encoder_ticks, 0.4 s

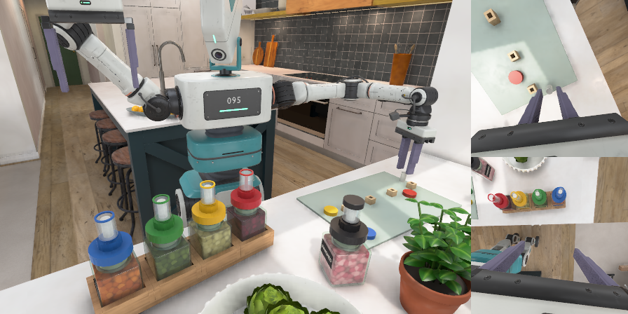R joints -6 136 35 79 -44 116 -162, 342 -377 409, 0 0 -100, 0 -100 0, 128. L joints 121 88 -117 87 -89 94 77, 380 577 62, 0 0 -100, -98 20 0, 36. Torso joints 388. Base. Camera 1024 -330 500, -86 33 -39, 36 93 0
1985,3599,2447,2952,1553,3371,208,128,3426,3046,713,3034,1037,3116,2925,36,388,0,0,2048

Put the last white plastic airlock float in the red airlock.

1985,3599,2447,2952,1553,3371,208,128,3408,3046,706,3031,1037,3089,2922,36,388,0,0,2048
